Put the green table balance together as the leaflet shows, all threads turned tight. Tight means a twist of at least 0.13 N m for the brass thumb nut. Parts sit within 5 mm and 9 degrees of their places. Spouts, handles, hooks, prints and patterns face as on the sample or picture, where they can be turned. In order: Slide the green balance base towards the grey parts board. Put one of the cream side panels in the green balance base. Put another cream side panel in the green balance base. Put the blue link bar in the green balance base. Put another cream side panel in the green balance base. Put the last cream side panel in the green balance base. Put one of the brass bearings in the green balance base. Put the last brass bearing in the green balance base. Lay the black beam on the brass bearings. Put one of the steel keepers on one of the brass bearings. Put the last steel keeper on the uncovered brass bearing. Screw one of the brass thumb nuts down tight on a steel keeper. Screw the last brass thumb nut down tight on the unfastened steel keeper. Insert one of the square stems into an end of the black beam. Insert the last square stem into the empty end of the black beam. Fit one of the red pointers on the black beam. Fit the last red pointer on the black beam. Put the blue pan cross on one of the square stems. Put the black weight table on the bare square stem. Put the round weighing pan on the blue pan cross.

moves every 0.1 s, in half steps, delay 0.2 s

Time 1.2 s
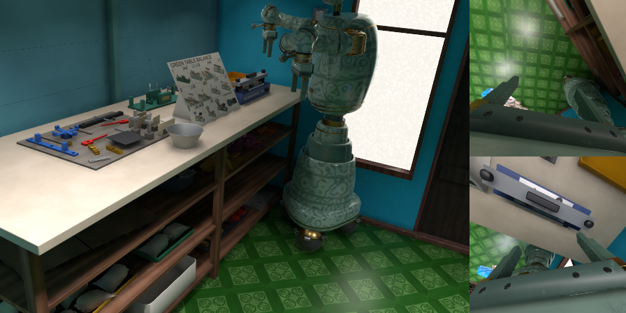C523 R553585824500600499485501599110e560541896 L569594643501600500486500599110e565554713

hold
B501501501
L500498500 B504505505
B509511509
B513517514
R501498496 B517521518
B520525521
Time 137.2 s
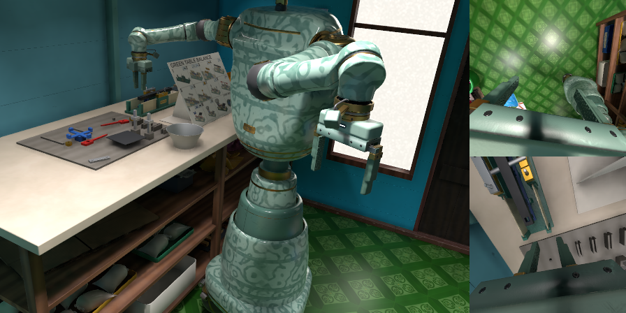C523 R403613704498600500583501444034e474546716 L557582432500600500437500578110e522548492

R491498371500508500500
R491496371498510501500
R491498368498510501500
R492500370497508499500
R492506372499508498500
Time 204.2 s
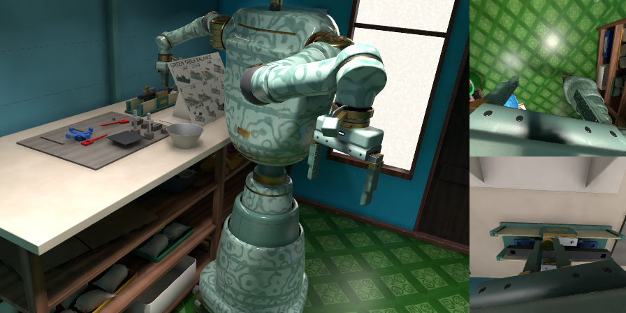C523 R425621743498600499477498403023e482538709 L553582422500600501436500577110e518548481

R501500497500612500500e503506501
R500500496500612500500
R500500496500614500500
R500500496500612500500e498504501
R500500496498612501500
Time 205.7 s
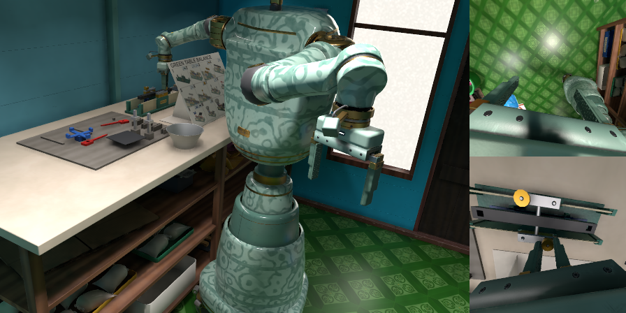C523 R425621743499600499513501599023e484542709 L553582422500600501436500577110e518548481

hold
hold
R500500500500500500510
R500500500500500500508
hold
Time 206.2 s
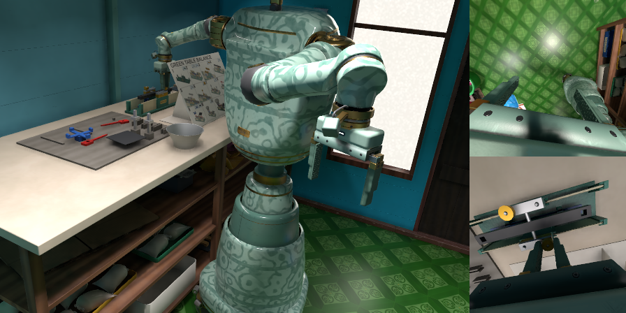C523 R425621743499600499550502586023e484542709 L553582422500600501436500577110e518547481

R500498500
R500498500500492500500e506508499
R500498500500454500500
R500500500500414500500
R500500500500392500500
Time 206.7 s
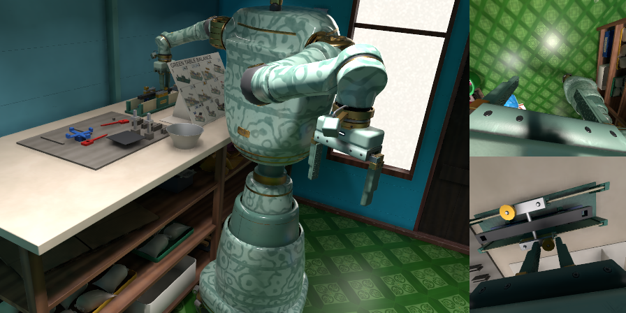C523 R425621743499600499546502589031e484542709 L553582422500600501436500577110e518548481

R503500501500388500500
R502500499500388500500e500494500
R502498499500388500500
R500498500500390500500e500498500
R500500500500388500500
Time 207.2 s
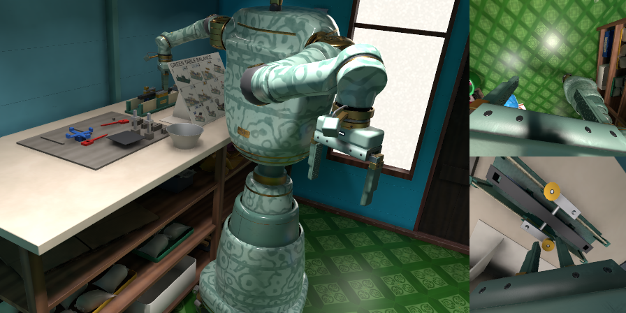C523 R425621743498600499453500588031e483541709 L553582422500600501436500577110e518548481

R500500500500388500500
R503500501500388500500e500496500
R503498501500388500500
R500498500500388500500
R500500500500390500500e502500499
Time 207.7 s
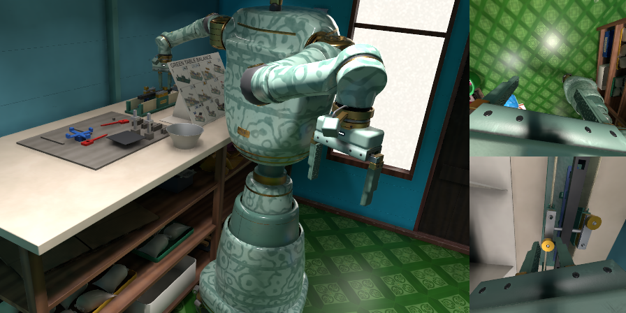C523 R425621743498600499400498507031e483539709 L553582422500600501436500577110e518548481

R500500500500390500500
R501500502500388500500
R500498500500386500500
R500498500500390500500e500500500
R500500500500390500500
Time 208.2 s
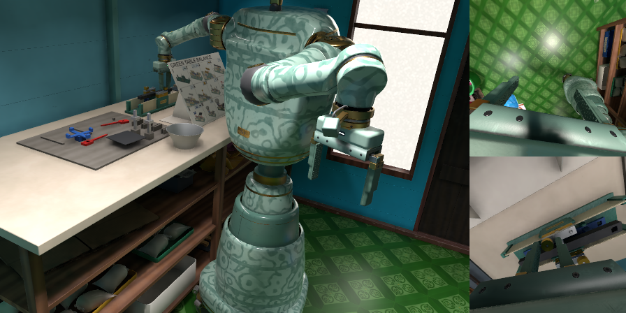C523 R425621743498600499441498419031e482538708 L553582422500600501436500577110e518548481

R503500501500388500500
R503500501500388500500e500496500
R500500500500388500500
R500500500500388500500e500500500
R500498500500388500500
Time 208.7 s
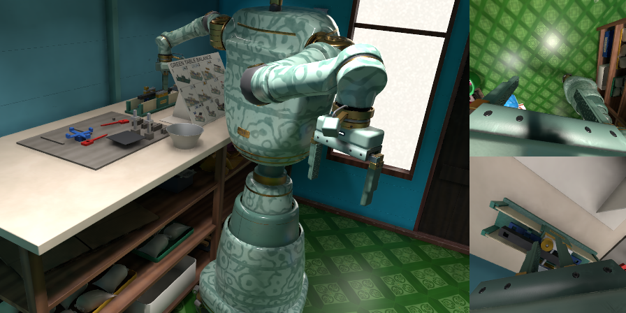C523 R425621743498600499537500407031e482538708 L553582422500600501436500577110e518547481

R500498500500388500500
R500500500500388500500e500502500
R500500500500388500500
R501500502500390500500
R503498501499394498500e496500500
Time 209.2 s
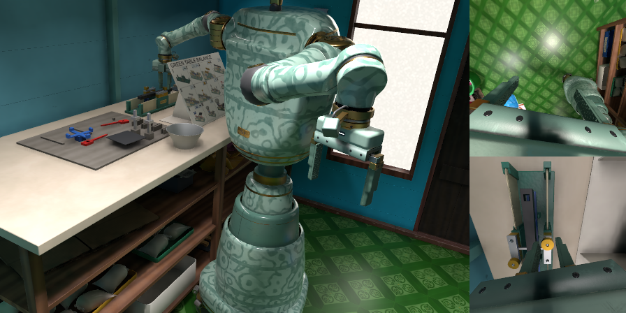C523 R425621743498600499596502473031e482537708 L553582422500600501436500577110e518548481

R502498499499432498500
R499500498500474500500
hold
R500500500500500500489
hold
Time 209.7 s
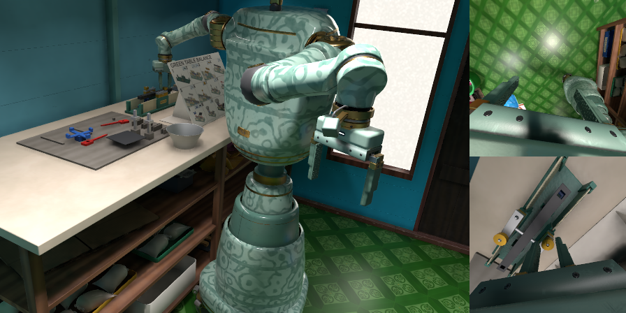C523 R425621743498600499591502542031e482537708 L553582422500600501436500577110e518548481

hold
hold
R500498500500508500496
R500498500500546500500
R500498500500586500500
R500498500500606500500e503506501
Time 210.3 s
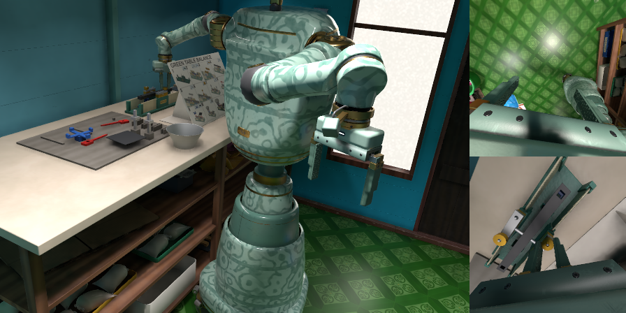C523 R425621743499600499592502540023e482537708 L553582422500600501436500577110e518548481

R500498500500612500500
R500498500500612500500
R501498502500612500500
R503498501500612500500e504502500
R503498501500612500500
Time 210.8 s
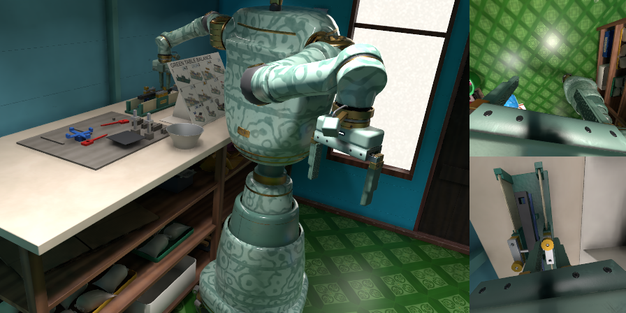C523 R425621743498600498588501453023e482538708 L553582422500600501436500577110e518547481

R502498499500612500500
R502498499500612500500e503502501
R502498499500612500500
R503498498500612500500
R503498498500612500500e507504500
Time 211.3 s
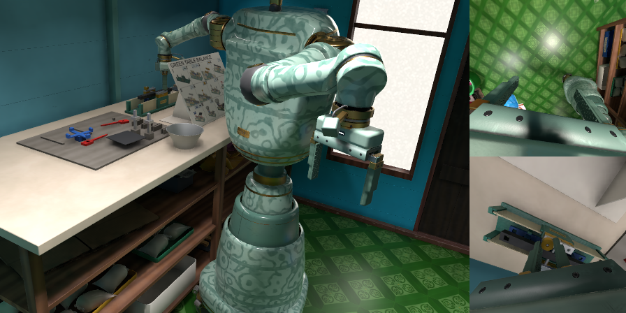C523 R425621743498600499507499400023e482538708 L553582422500600500436500577110e518547481

R503498498500612500500
R503498498500612500500
R502498496500612500500
R502498496499612498500e500506500
R502498496497612499500
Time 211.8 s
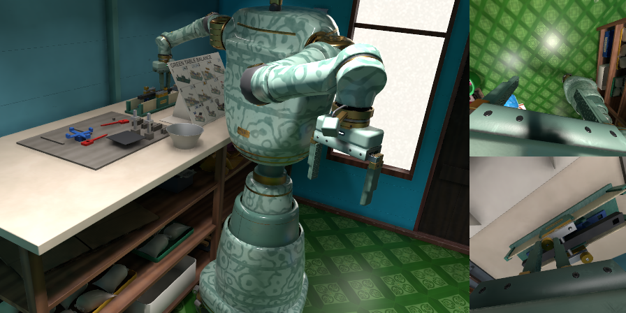C523 R425621744498600499426498433023e483539709 L553582422500600500436500577110e518548481

R502498496498612501500
R501498497498612501500
R500498496498612501500e503506501
R500498496500614500500
R500498496500614500500e507510500
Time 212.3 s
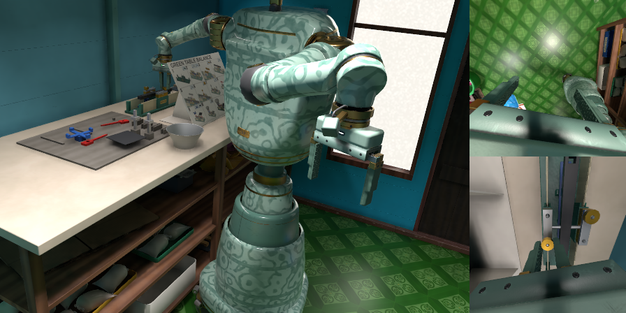C523 R425621744498600499407499537023e483539708 L553582422500600500436500577110e518548481

R500498496498612501500
R498498497499610503500
R499498498500610500500
R499498498500612500500
R499498498500604500500e504510500
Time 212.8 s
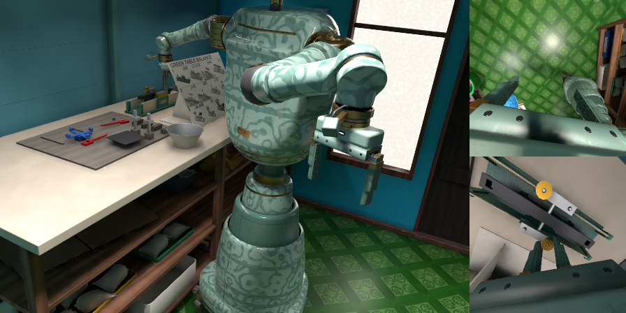C523 R425621743498600499482501598023e484541709 L553582422500600501436500577110e518548481

R499498498501568502500
hold
hold
R499498498498500501500
hold
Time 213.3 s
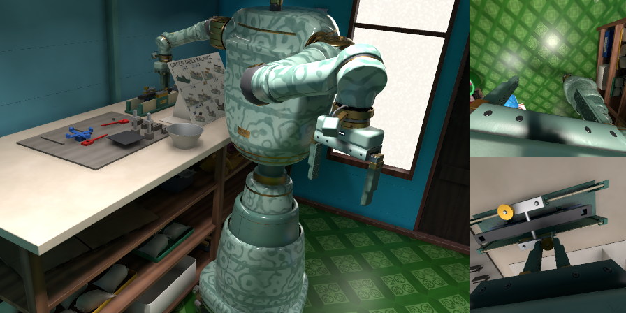C523 R425621743499600499550501587023e484543709 L553582422500600500436500577110e518548481

hold
R499498498500500500510
R499498498500500500508
hold
hold
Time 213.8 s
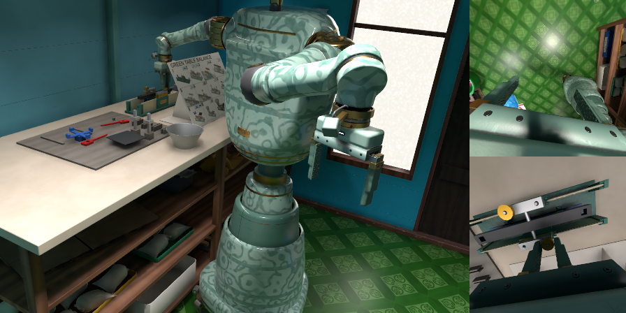C523 R425621743499600499551502586032e484543709 L553582422500600501436500577110e518548481

R501500502500492500500
R501500502500454500500
R500500500500414500500
R500500500500394500500
R500498500500388500500e500498500
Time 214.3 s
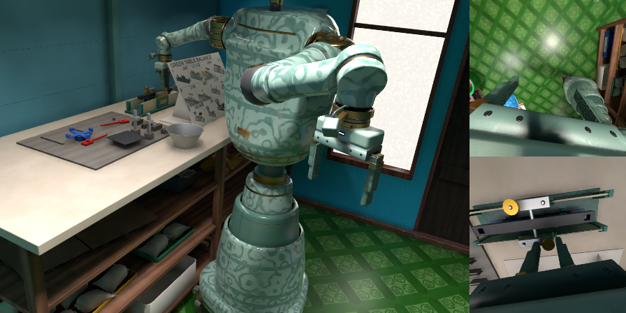C523 R425621743498600499531501595031e484542709 L553582422500600501436500577110e518548481

R501498502500388500500
R500500500500390500500
R502500499500388500500
R500498500500388500500e500498500
R501498502500390500500
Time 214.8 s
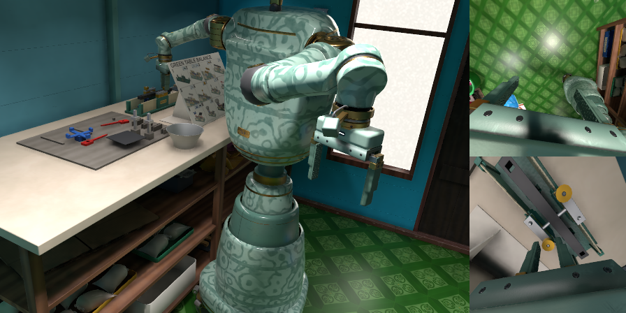C523 R425621743498600499436500577031e483540709 L553582422500600501436500577110e518548481

R501500502500390500500
R500500500500388500500
R500500500500386500500e502500499
R500500500500388500500
R501500502500388500500
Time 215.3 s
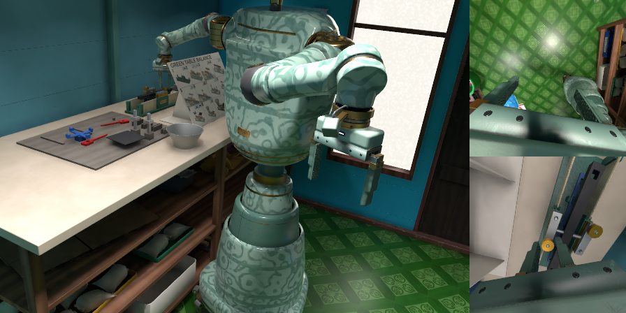C523 R425621743498600499400498497031e482539709 L553582422500600501436500577110e518548481

R503498501500388500500
R502498499500388500500e504500500
R500498500500390500500
R500500500500390500500
R500500500500388500500
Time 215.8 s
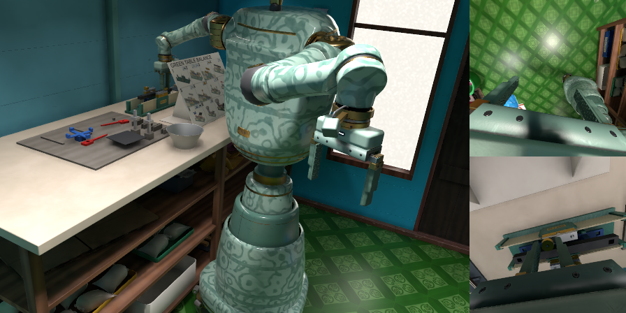C523 R425621743498600499459498409031e482538708 L553582422500600501436500577110e518548481

R500500500500388500500e500500500
R500500500500388500500
R500500500500388500500
R500500500500386500500e500500500
R500498500500388500500
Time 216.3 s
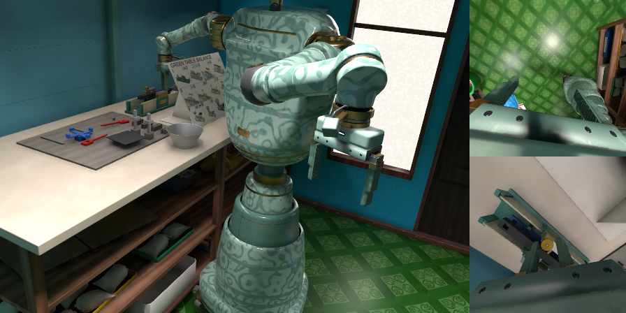C523 R425621743499600499555500416031e482538708 L553582422500600501436500577110e518547481

R503498501500388500500
R503498501500388500500e498498501
R500500500500390500500
R500500500500396500500
R500500500499432498500
